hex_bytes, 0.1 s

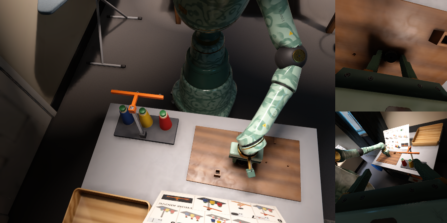R -266 504 826, 45 40 -80, -89 23 -39, 110. L 189 997 316, 1 100 0, -97 1 25, 46. Base. Camera 1020, -9 87 48, 99 10 0

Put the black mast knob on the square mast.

800800800800800800000804803807800800800F0E800800800
